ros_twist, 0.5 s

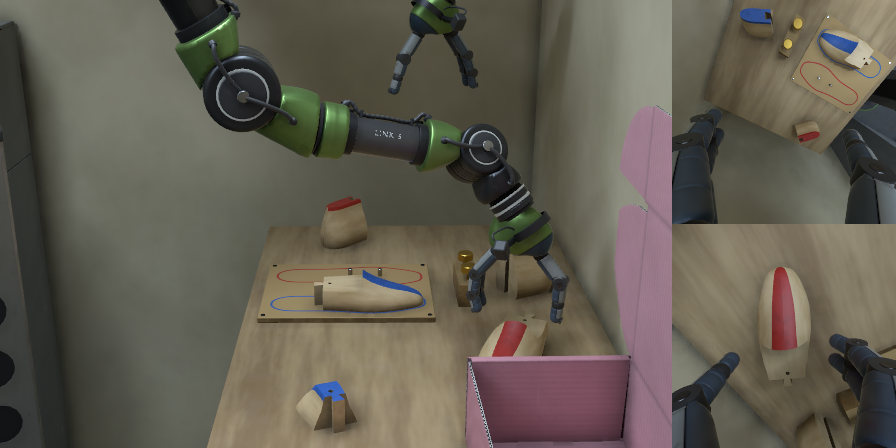R 608 -387 84, 0 0 -100, -67 74 0, 98, tips 0 -58 145, 12 57 147, -12 57 147. L 670 5 339, -1 0 -100, -100 0 1, 126, tips 0 75 145, 12 -74 147, -12 -74 147. Base. Camera -99 -1459 669, 35 87 -34, 93 -37 -2

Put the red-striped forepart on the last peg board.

right_twist: {linear: {x: 0.002, y: 0.003, z: -0.100}, angular: {x: 0.00, y: 0.00, z: 0.00}}
right_gripper: {position: 0.099}
right_thumb: {thumb_x: 0.000, thumb_y: 0.000, thumb_z: 0.000}
right_index: {index_x: 0.000, index_y: 0.000, index_z: 0.000}
right_middle: {middle_x: 0.000, middle_y: 0.000, middle_z: 0.000}
left_twist: {linear: {x: 0.000, y: 0.001, z: 0.000}, angular: {x: 0.00, y: 0.00, z: 0.00}}
left_gripper: {position: 0.126}
left_thumb: {thumb_x: 0.000, thumb_y: 0.000, thumb_z: 0.000}
left_index: {index_x: 0.000, index_y: 0.000, index_z: 0.000}
left_middle: {middle_x: 0.000, middle_y: 0.000, middle_z: 0.000}
cmd_vel: {linear: {x: 0.000, y: 0.000}, angular: {z: 0.000}}
